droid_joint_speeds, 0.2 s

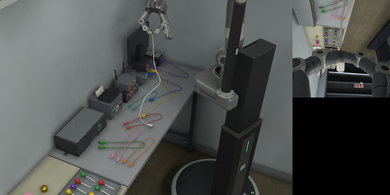R joints -12 -5 11 105 -118 -100 21, 361 288 599, -24 45 -86, -88 -48 0, 0, tips 0 -13 158, 30 95 176, 0 8 160, -30 95 176. Torso joints 897. Base. Camera -971 1521 1523, 60 -54 -60, -66 -75 1

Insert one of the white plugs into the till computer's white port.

[0.25, 0.14, -0.26, 0.17, -0.17, 0.18, -0.43, 1.00, 0.000, 0.000, 0.000, 0.000, 0.000, 0.000, 0.000, 0.000, 0.000, 0.000, 0.000, 0.000, 0.000, 0.000, 0.000, 0.00]
